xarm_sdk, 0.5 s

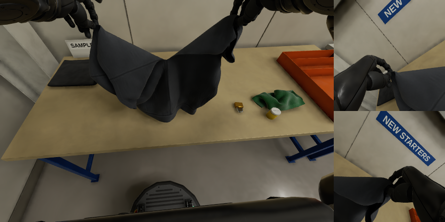R 467 -230 424, 43 1 -90, 90 0 43, 0, tips 22 54 120, 21 70 125, 3 50 125, -13 56 121, -27 59 110. L 464 151 424, 43 1 -90, -90 0 -43, 0, tips 17 -63 117, 22 -74 125, 5 -39 121, -12 -56 122, -28 -59 109. Base. Head -5 52. Camera 82 -7 584, 59 -5 -81, -9 -100 0
right.set_servo_cartesian([466.7, -229.5, 423.8, 154.8, -0.3, 90.3])
right.set_gripper_position(0)
right.move_thumb(21.7, 53.6, 119.9)
right.move_index(20.5, 69.8, 124.9)
right.move_middle(2.6, 49.7, 124.5)
right.move_ring(-12.6, 56.4, 121.2)
right.move_little(-27.3, 58.8, 109.6)
left.set_servo_cartesian([463.7, 150.8, 423.7, -154.7, 0.4, -89.7])
left.set_gripper_position(0)
left.move_thumb(16.7, -62.5, 116.8)
left.move_index(22.0, -74.1, 125.0)
left.move_middle(4.7, -38.8, 120.9)
left.move_ring(-12.4, -55.9, 121.8)
left.move_little(-27.7, -58.6, 109.3)
base.move(0.0, 0.0, 0.0)
head.move(-4.9, 52.1)

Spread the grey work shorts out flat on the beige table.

right.set_servo_cartesian([514.5, -228.4, 361.5, 153.3, -0.5, 90.3])
right.set_gripper_position(2)
right.move_thumb(19.9, 73.8, 106.6)
right.move_index(20.3, 54.8, 120.6)
right.move_middle(4.7, 42.1, 119.8)
right.move_ring(-12.5, 56.2, 121.2)
right.move_little(-27.2, 58.8, 109.7)
left.set_servo_cartesian([511.0, 151.5, 360.9, -153.1, 0.3, -89.7])
left.move_thumb(19.2, -75.3, 107.5)
left.move_index(20.9, -57.9, 120.9)
left.move_middle(5.3, -38.1, 120.3)
left.move_ring(-12.4, -55.8, 121.8)
left.move_little(-27.6, -58.0, 109.3)
base.move(-0.1, -0.2, 0.0)
head.move(-4.8, 52.0)
